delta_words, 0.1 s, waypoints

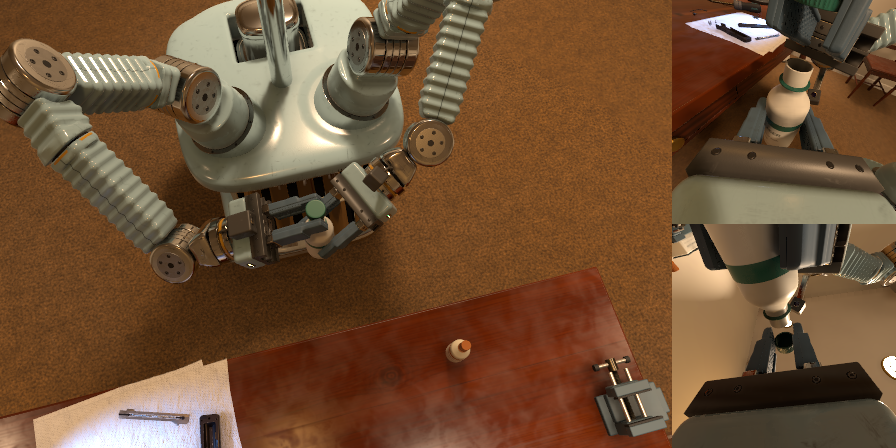R -29 766 289, 92 -36 15, -16 0 99, 27. L -30 866 288, -75 34 -56, -60 1 80, 46. Camera 1663, 0 94 34, 100 0 0

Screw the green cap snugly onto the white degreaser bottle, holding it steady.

R right 4 down 4 tipaway 0 close 7 L right 0 tipaway 0 close 6
